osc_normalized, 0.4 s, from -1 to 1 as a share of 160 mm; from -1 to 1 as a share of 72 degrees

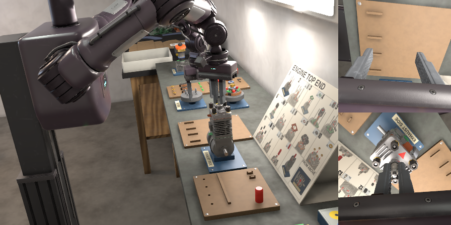R 477 4 202, 0 0 -100, -79 62 0, 10. L 454 255 129, 0 0 -100, 100 1 0, 69. Base. Camera 278 -1108 630, 3 93 -38, 99 -8 -11

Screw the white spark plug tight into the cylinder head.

[-0.005, 0.000, -0.002, 0.000, -0.002, -0.250, 0.54, 0.002, 0.000, -0.001, 0.000, 0.000, 0.000, -0.26, 0.000, 0.000, 0.000]
